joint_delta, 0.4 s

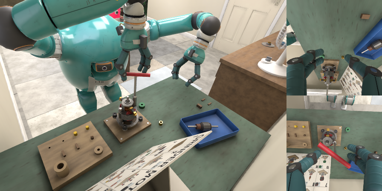R joints 147 49 -73 89 118 -105 -24, 464 -27 238, 1 1 -100, -19 98 0, 62, tips 0 -40 146, 12 39 147, -12 39 146. L joints 111 96 -59 114 -58 79 54, 467 222 132, 5 -42 -91, 99 12 0, 49, tips 0 34 146, 12 -33 147, -12 -33 147. Torso joints 316. Base. Camera 854 -263 526, -62 45 -65, 54 84 7

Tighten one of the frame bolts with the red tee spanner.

R537501446492529529835501t500500500i500499500m500501500 L502500501500501501501501t500500500i500499500m500500500 T499 B500500500
